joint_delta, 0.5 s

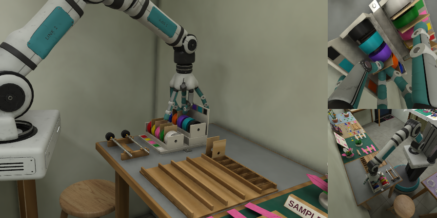R joints -30 34 85 2 56 -82, 601 316 108, 5 7 -100, -35 93 4, 6, tips 0 -9 146, 94 -30 144, 8 9 147, -7 9 148, -89 -29 145. Torso joints 593. Base. Camera 300 -808 448, 19 94 -28, 98 -18 4

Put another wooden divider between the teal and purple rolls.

R500487492499521501508t500494500i513495491m502503499r498503499l479493486 B500500500
